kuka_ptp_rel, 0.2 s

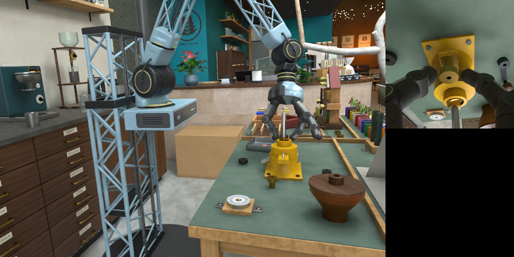R joints 19 25 17 124 -40 40 44, 572 -124 108, -3 -31 -95, 97 -23 5, 33, tips 0 -30 176, 30 103 172, 0 27 178, -30 101 173. Torso joints 479. Camera 544 -1109 349, -28 94 -21, 96 27 -6

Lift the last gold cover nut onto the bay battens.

PTP_REL {A1 -1.73, A2 2.41, A3 -2.65, A4 -4.61, A5 7.89, A6 6.07, A7 12.84}
GRIP(33.3)
SET_index({index_x 0.0, index_y 8.2, index_z -6.1})
SET_ring({ring_x 0.0, ring_y 7.9, ring_z -5.9})
